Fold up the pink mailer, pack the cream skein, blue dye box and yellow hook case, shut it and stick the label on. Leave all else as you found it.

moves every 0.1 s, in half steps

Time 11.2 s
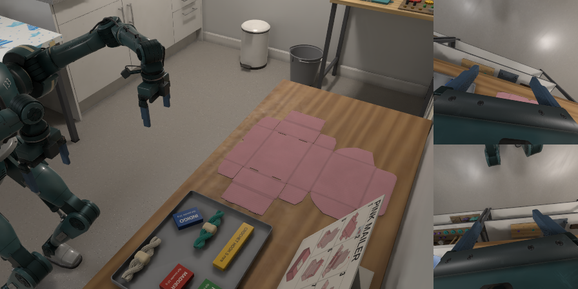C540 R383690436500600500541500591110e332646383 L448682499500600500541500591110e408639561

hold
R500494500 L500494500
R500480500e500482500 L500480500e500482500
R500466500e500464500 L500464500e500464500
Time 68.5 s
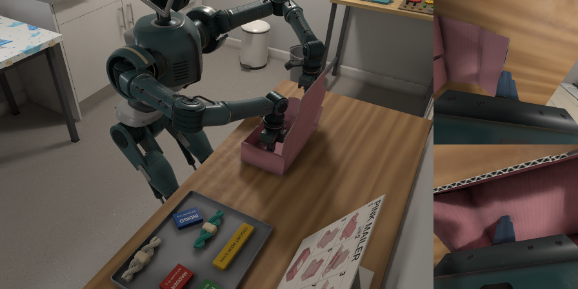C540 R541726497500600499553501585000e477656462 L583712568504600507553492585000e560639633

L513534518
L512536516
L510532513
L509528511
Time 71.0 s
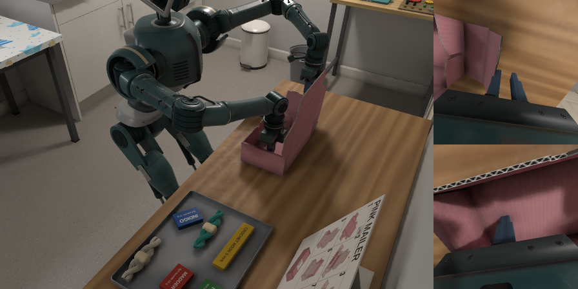C540 R541726497499600499553501585000e477656462 L581705564494599489553513584025e559640640

L478444460493500497524
L474450453500500493500
L470458446505500490522
L465466437510500485500
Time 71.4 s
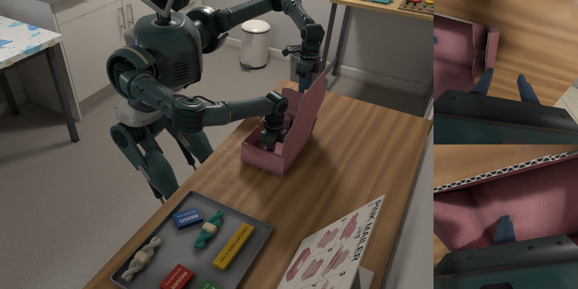C540 R541726497499600499553501585000e477656462 L575694554500599489553509584057e558635634

L463472431511498484517
L463484431510500489500e496466423
L468496435504500495506e494476429
L473514444499500494500
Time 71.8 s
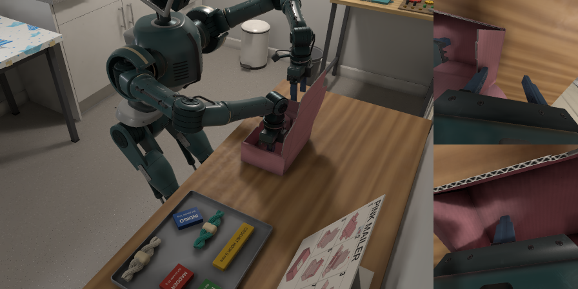C540 R541726497500600499553501585000e477656462 L567691540508600495553500585074e558628619

L477530453494500490500
L478546464492500486500
L481552469489500486500
L486558476489500486500
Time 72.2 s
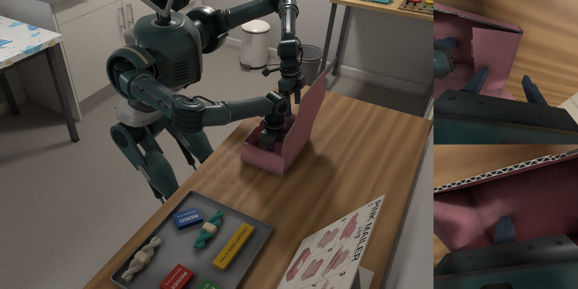C540 R541726497500600499553501585000e477656462 L563700533518598488553500585074e558629612

L489562481490500483494
L496560489489500481500e502510485
L500556496489502481481e501506490
L504552502488502479500
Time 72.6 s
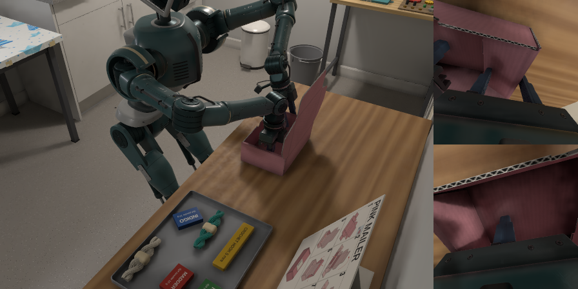C540 R541726497500600499553501585000e477656462 L561712531532593480553500585055e559631609

L505548509489500481483
L506538506494500490500
L505530501499500498484
L505520501
